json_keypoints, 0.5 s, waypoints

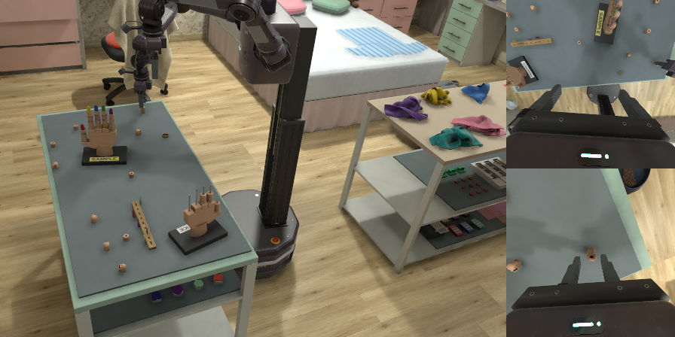R 549 -165 905, 0 0 -100, -26 -97 0, 38. L 526 246 1266, 0 0 -100, 0 -100 0, 110. Base. Camera 642 1796 1978, -26 -77 -59, -96 25 10
{"right": {"points": [549.3, -165.6, 1025.3, 556.6, -137.6, 905.4, 541.6, -193.3, 905.3]}, "left": {"points": [526.1, 245.9, 1386.4, 525.9, 180.8, 1266.4, 526.0, 310.8, 1266.3]}, "base": [0.0, 0.0, 0.000]}

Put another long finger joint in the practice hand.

{"right": {"points": [548.0, -167.6, 998.0, 555.4, -139.7, 878.0, 540.3, -195.4, 878.0]}, "left": {"points": [526.4, 245.5, 1386.2, 526.2, 180.5, 1266.2, 526.2, 310.5, 1266.2]}, "base": [0.0, 0.2, 0.000]}
